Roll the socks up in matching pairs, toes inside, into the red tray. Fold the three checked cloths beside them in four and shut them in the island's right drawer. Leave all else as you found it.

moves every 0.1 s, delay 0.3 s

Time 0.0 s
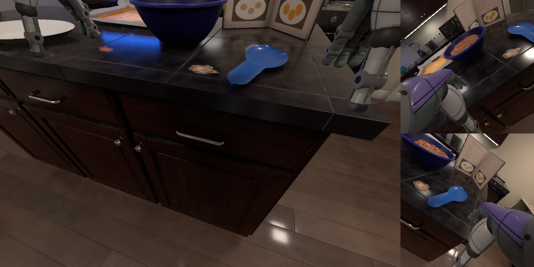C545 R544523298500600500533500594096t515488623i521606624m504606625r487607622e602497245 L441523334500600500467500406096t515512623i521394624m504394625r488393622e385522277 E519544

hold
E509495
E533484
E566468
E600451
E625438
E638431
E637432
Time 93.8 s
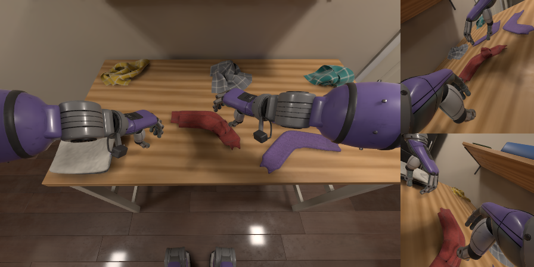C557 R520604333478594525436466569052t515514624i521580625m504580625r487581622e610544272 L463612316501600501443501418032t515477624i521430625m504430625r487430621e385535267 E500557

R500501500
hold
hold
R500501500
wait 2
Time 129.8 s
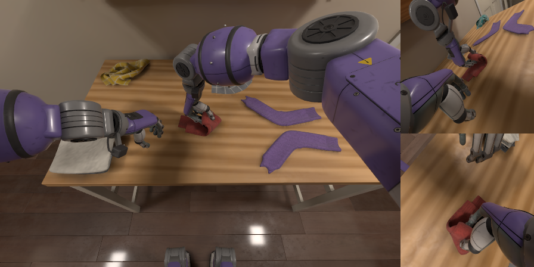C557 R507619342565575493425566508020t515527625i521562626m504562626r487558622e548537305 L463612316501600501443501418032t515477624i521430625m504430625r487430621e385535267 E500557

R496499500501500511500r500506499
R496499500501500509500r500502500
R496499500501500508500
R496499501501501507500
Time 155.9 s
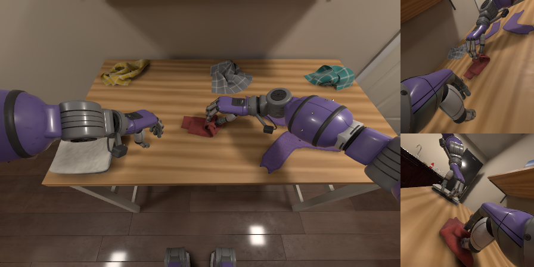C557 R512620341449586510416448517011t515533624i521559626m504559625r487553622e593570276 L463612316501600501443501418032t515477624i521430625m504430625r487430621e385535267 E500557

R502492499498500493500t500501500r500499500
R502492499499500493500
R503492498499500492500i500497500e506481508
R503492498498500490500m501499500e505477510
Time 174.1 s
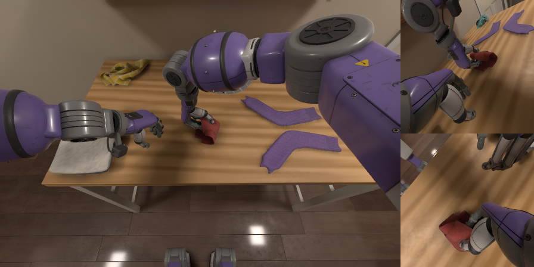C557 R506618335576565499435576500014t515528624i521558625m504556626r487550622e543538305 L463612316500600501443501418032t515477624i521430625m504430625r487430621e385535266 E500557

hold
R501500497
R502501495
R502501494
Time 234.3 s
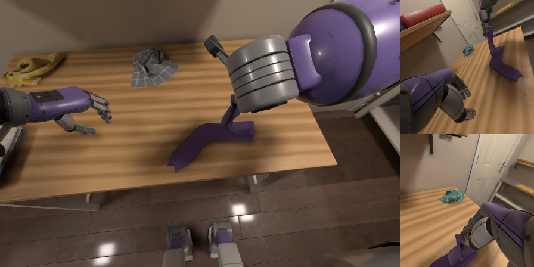C563 R525584316478595523579504561000t514537624i522549625m504549625r488547622e587532302 L436590302506600507433509427029t515475624i521431625m504431625r487431621e375528223 E494563

R491509495
R491510495499499498500
R491510495
R491509496500498499500e486503504
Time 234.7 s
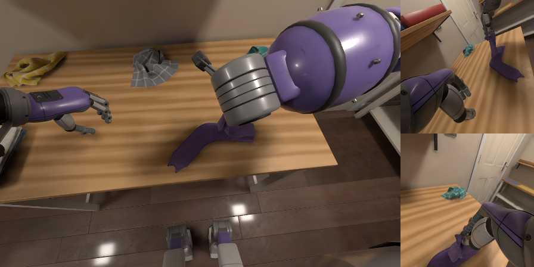C563 R521588314480596521578503562000t514537624i522549625m504549625r488547622e581534305 L436590302506600507433509427029t515475624i521431625m504431625r487431621e375528223 E494563

R491510496499498498500e487501505
R491509496499498498500e486503504
R491510495499498499500e487503504
R491509495499498499500
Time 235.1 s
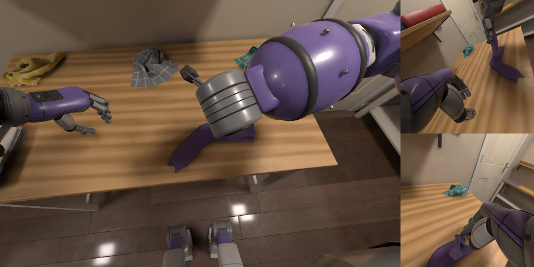C563 R518592312482596520577501564000t514537624i522549625m504549625r488547622e575536307 L436590302506600507433509427029t515475624i521431625m504431625r487431621e375528223 E494563

R491510495499498498500
R491510495499499498500
R490510496499498498500
R490511495498498498500
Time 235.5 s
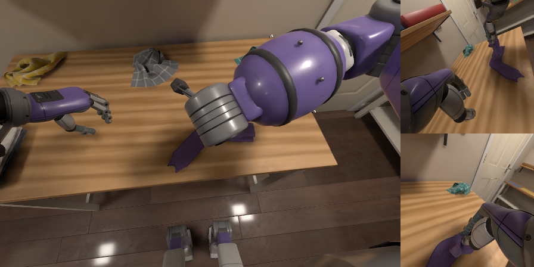C563 R514596310483597518575501566000t514537624i522549625m504549625r488547622e570538308 L436590302506600507433509427029t515475624i521431625m504431625r487431621e375528223 E494563

R491511495498498498500
R491510495498498499500
R490510495498498499500e487504501
R490511495497498498500
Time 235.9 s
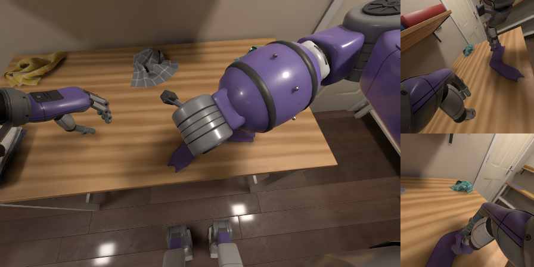C563 R510601307486598516573500568000t514537624i522549625m504549625r488547622e564541309 L436590302506600507433509427029t515475624i521431625m504431625r487431621e375528223 E494563

R490511496497498498500
R491511496498498498500
R491510495498498498500
R494506497
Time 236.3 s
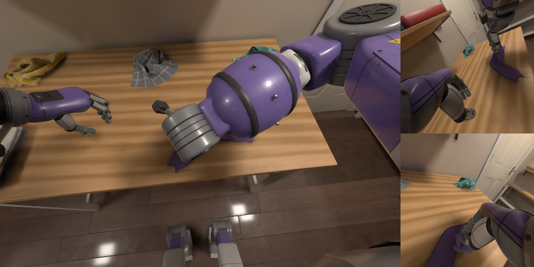C563 R506605305488599512572500570000t514537624i522549625m504549625r488547622e559544309 L436590302506600507433509427029t515475624i521431625m504431625r487431621e375528223 E494563

hold
hold
hold
R497502499499499500500
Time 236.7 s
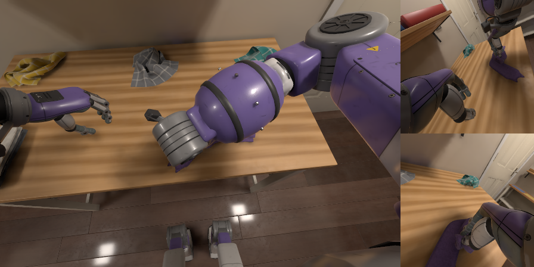C563 R503609304490599509570500571000t514537624i522549625m504549625r488547622e556546309 L436590302506600507433509427029t515475624i521431625m504431625r487431621e375528223 E494563

R493504499498499499500
R491506499497498498500
R491506499497498499500
R491506498497498499500
R492506498497498499500
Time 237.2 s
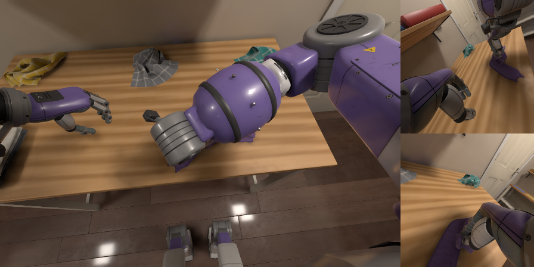C563 R501610304491599508569501572000t514537624i522549625m504549625r488547622e554547309 L436590302506600507433509427029t515475624i521431625m504431625r487431621e375528223 E494563

R492506499497498499500
R492506499497498499500
R492507499498499498500e489500500
R492507498498499498500
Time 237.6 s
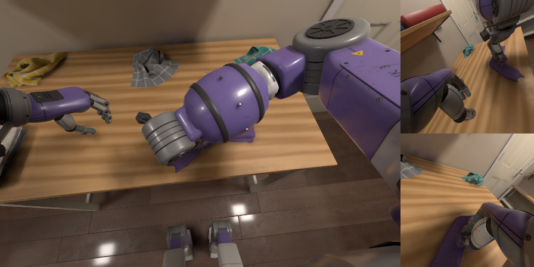C563 R498612303492600503567503574000t514537624i522549625m504549625r488547622e551548309 L436590302506600507433509427029t515475624i521431625m504431625r487431621e375528223 E494563

R493507498499499498500
R494508498499499498500
R494508498498499499500
R494508498498499499500
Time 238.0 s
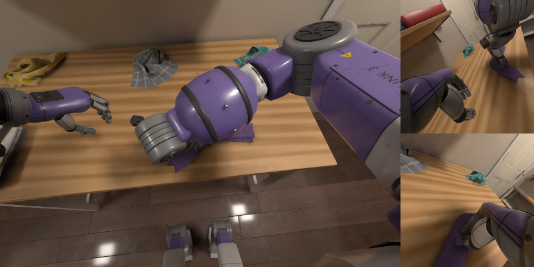C563 R495615302495600499566504575000t514537624i522549625m504549625r488547622e546549308 L436590302506600507433509427029t515475624i521431625m504431625r487431621e375528223 E494563

hold
hold
R500500500
hold
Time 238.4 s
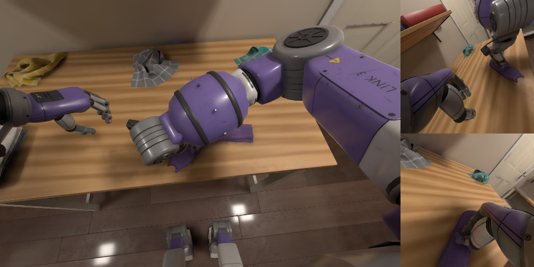C563 R492618301497600497565504576000t514537624i522549625m504549625r488547622e544551308 L436590302506600507433509427029t515475624i521431625m504431625r487431621e375528223 E494563

Rt505529487i497482491
R500499500t504520492i498491496m501498498r499506500
R500498500t502502498i499507500m500511500r499513501
Rt502489500i500516501m500516500r500515500
Rt502485501i499517501m500513500r500517500
Ri500514499m500511500r501511499
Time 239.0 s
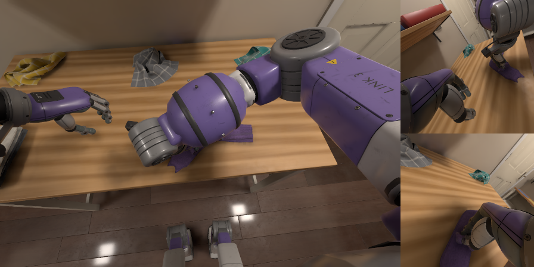C563 R492618301497600497565504576000t514539624i521552626m504553625r487553622e544550308 L436590302506600507433509427029t515475624i521431625m504431625r487431621e375528223 E494563

Rt500495500i500505499m500506500
Rm500503500
hold
hold
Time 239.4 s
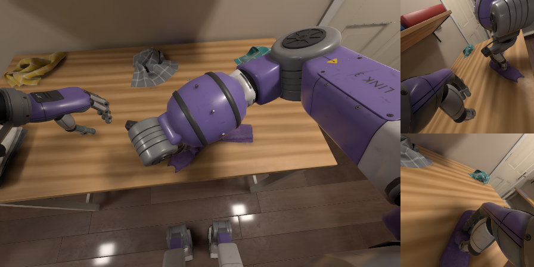C563 R492618301497600497565504576029t515525624i521569625m504569625r488569621e544550308 L436590302506600507433509427029t515475624i521431625m504431625r487431621e375528223 E494563

R500494501
R500487501
R501484501
R501483500
R501483501e500489503
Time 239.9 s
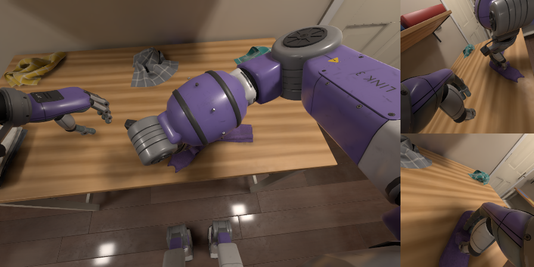C563 R492615301497600497565504576029t515525624i521569625m504569625r488570621e544549308 L436590302506600507433509427029t515475624i521431625m504431625r487431621e375528223 E494563

R502483502500499499500e499481505
R511485507500494499500e510472507
R523486513500488499500e527469506
R530486517501484500500e540472503
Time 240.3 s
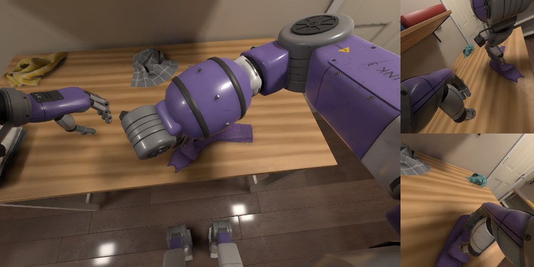C563 R493608302497600497564504576029t515525624i521569625m504569625r488570621e545544310 L436590302506600507433509427029t515475624i521431625m504431625r487431621e375528223 E494563

R532486518501482500500e546474499
R531486518501482499500e547476495
R530486518501483499500e549475491
R531487517501483500500e551479485
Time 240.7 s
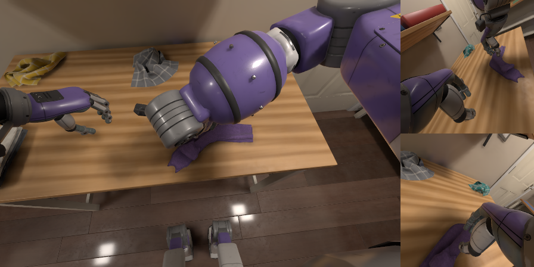C563 R504602308498600498547502588029t515525624i521569625m504569625r488570621e559532311 L436590302506600507433509427029t515475624i521431625m504431625r487431621e375528223 E494563

R532486517501483500500e555485479
R531486518501483500500e556487474
R530487517500483499500e550486471
R530495512500483499500e547492468
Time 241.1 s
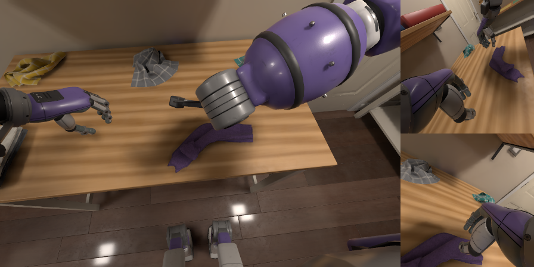C563 R517597316499600499523501597029t515525624i521569625m504569625r488570621e581523305 L436590302506600507433509427029t515475624i521431625m504431625r487431621e375528223 E494563

R531503508501483500500e546498464
R531508504500483501500
R531508503500483500500
R531508504500483500500e536511456
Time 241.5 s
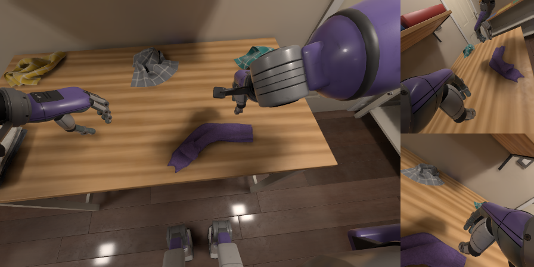C563 R529594321500600500499500600029t515525624i521569625m504569625r488570621e601520292 L436590302506600507433509427029t515475624i521431625m504431625r487431621e375528223 E494563

R531509504500483500500e532514455
R530509504500484500500e526513458
R530508504500483500500e520509462
R531509504500483500500
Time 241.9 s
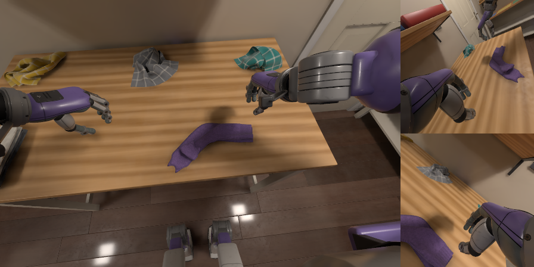C563 R542598323500600500474500597029t515525624i521569625m504569625r488570621e616524274 L436590302506600507433509427029t515475624i521431625m504431625r487431621e375528223 E494563

R531509504500483500500
R531508503500483500500
R530508504500483500500
R531509504500483500500
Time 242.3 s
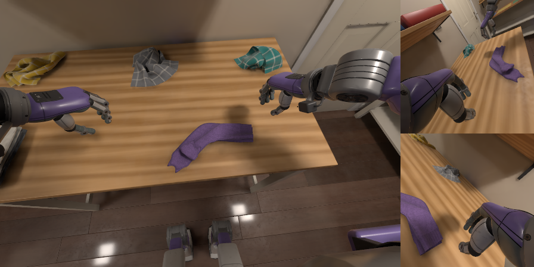C563 R555601324500600499451501587029t515525624i521569625m504569625r488570621e623526260 L436590302506600507433509427029t515475624i521431625m504431625r487431621e375528223 E494563

R529508504500483500500
R520505503501488500500
hold
hold
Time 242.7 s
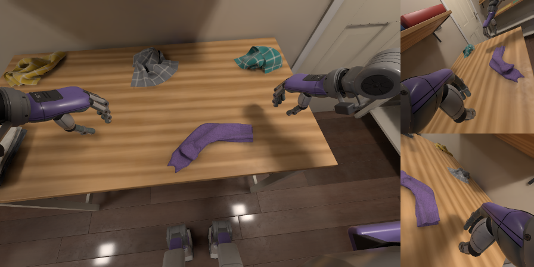C563 R568605326500600499432500573029t515525624i521569625m504569625r488570621e625527254 L436590302506600507433509427029t515475624i521431625m504431625r487431621e375528223 E494563

hold
hold
R499501499500496500500 L516507495499500501500t500498500i500502500m500502500r500502500
R498501498500493500500 L533514490498499501500t500497500m500501500
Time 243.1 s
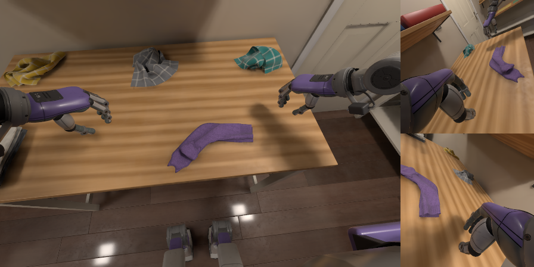C563 R570605326500600500429500570029t515525624i521569625m504569625r488570621e625528253 L436590302506600507433509427029t515475624i521431625m504431625r487431621e375528223 E494563

R498502497500491500500 L541517488498499501500t501490498i500505499m500502499r500502500
R498501498500491500500 L541516488498499501500t500499500i500501500m500501500
R498501498500492500500 L540516488498499502500t500494499i500504499m500502500
R498501497500492500500 L538516490t499504501i500499501m500501501e509507543
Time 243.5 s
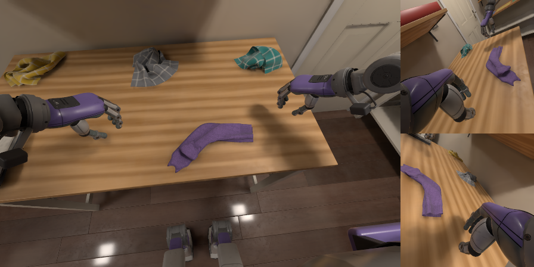C563 R569605325500600500423500564029t515525624i521569625m504569625r488570621e625528254 L447595299505600505433507426023t515471624i521434625m504432625r487433621e375528230 E494563

R498502497500492500500 L523511495499499500500
R498501497500492500500 L509505499
R498500498500494500500
hold
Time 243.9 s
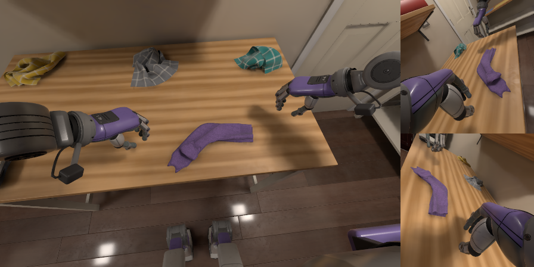C563 R568606324500600501416500554029t515525624i521569625m504569625r488570621e624527255 L461601295503600503434504425022t515471624i521434626m504434625r487433621e378531246 E494563

hold
hold
hold
hold
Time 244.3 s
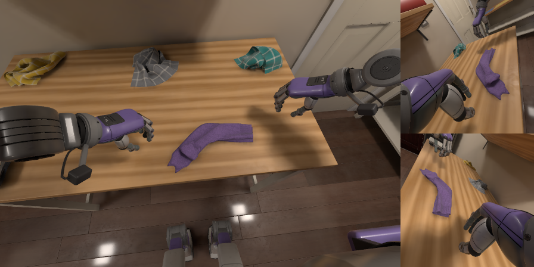C563 R568606324500600500413500550029t515525624i521569625m504569625r488570621e624527256 L461601295503600502434504425024t515473624i521434626m504434626r487433621e378531246 E494563

L500499501
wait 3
R500501499499499500500 L512507503500499501500
R500501499499497500500 L525514505
R500502500499496500500 L532518507499499502500
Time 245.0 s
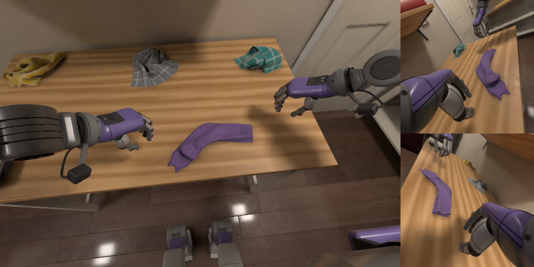C563 R568606324500600500413500550029t515525624i521569625m504569625r488570621e624527256 L461601295503600502434504425024t515473624i521434626m504434626r487433621e378531246 E494563

R500501499500496500500 L532518506499499502500
L527515498499499501500
R499500499500499500500 L524513489500499500500e517518521
L522512486e516518516
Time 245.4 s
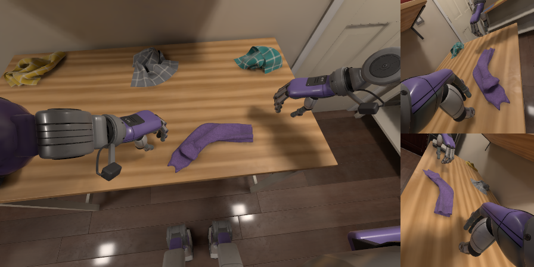C563 R568607323500600499411500546029t515525624i521569625m504569625r488570621e624527257 L473607297500600501435501424024t515473624i521434626m504434626r487433621e386537262 E494563

L520512486e515519513
L515513489
L508512492
L504511494
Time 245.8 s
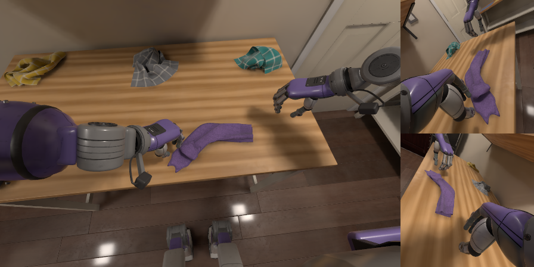C563 R567607323500600500411500545029t515525624i521569625m504569625r488570621e624527257 L482613293500600501436501423024t515473624i521434626m504434626r487433621e393546270 E494563

L503511495
L502511497
L501511500
L501510501
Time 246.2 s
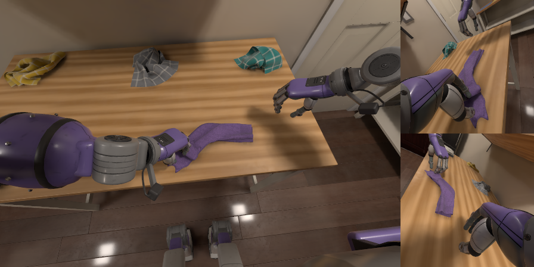C563 R567607323500600499411500545029t515525624i521569625m504569625r488570621e624527257 L485618290500600501436501423024t515473624i521434626m504434626r487433621e395551271 E494563

L500509501
L500506500
Li500499500
Lm500499500
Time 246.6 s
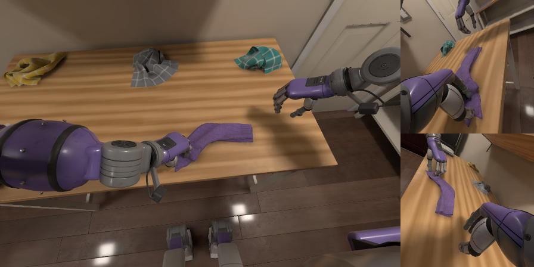C563 R567607323500600499411500545029t515525624i521569625m504569625r488570621e624527257 L485622290501600501436501423023t515473624i521435626m504434625r487433621e396553270 E494563

hold
Lt500497500i500503500m500502500r500502500
L500503500t500495500i500505500m500504500r500504500
L500503501m500504500r500504500
Lt500496500i500505500m500504500r500504500
L499503500t500496500i500505500m500504500r500504500
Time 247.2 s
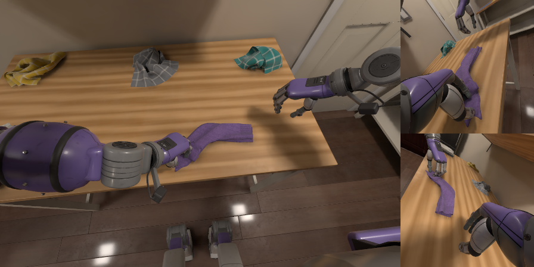C563 R567607323500600499411500545029t515525624i521569625m504569625r488570621e624527257 L485622290501600502436502423021t515471624i521436625m504436625r487434621e396553270 E494563

L500504500t500496500i500506500m500504500r500504500
Lt500496500i500506500m500504500r500504500
L499504500t500496500i500503500m500504500r500504500
L499504500t500496500i500500499m500504500r500504500
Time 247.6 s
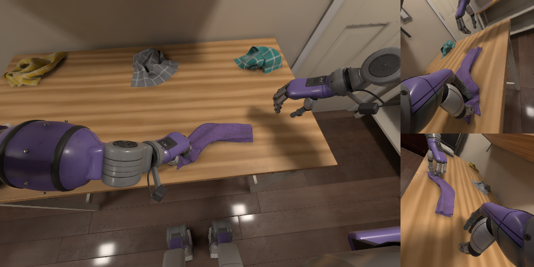C563 R567607323500600499411500545029t515525624i521569625m504569625r488570621e624527257 L486622291501600502436502423010t515466624i521441626m504441625r487440621e396553270 E494563

Lt500496500m500505500r500505500
L499504500t500495500m500505500r500505500
Lt500495500m500505500r500505500
Lt500494500i500498501m500506500r500505500
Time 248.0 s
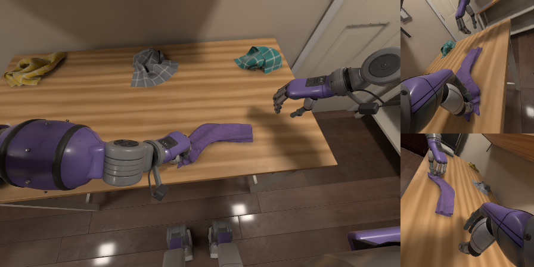C563 R567607323500600499411500545029t515525624i521569625m504569625r488570621e624527257 L486622291501600502436502423001t515461624i521444625m504446625r487445621e397553271 E494563

Lt500493499m500501499r500504500
Lt501493497i500501500m500503498r500502500
Lt501484494i500506498m500506497
Lt502478490i500511496m501509496
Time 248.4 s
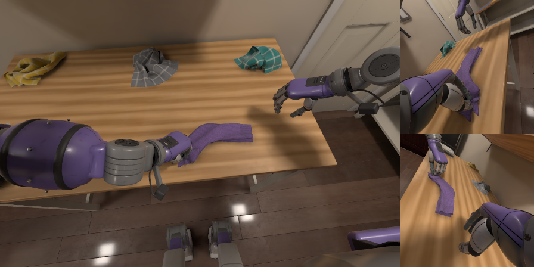C563 R567607323500600500411500545029t515525624i521569625m504569625r488570621e624527258 L486622291501600502436502423000t515459626i521444625m504449627r487451622e397553271 E494563

Lt502477490m501509496
L499503500
L499500500498500501500
L499496500497500502500e503492507
L500493500497500502500
